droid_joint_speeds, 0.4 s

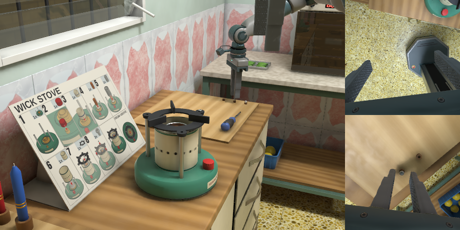R joints 61 90 -92 104 82 -61 0, 387 -619 896, 0 0 -100, 28 -96 0, 29. L joints 122 55 -88 122 -59 103 -109, 436 272 1319, 0 0 -100, 0 -100 0, 128. Torso joints 826. Base. Camera 563 993 1455, 6 -92 -38, -100 -6 0

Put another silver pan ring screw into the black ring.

[-0.01, -0.01, 0.00, 0.00, -0.01, 0.01, 0.01, 0.77, 0.00, 0.00, 0.00, 0.00, 0.00, 0.00, 0.00, 0.00, 0.000, 0.000, 0.000, 0.000]
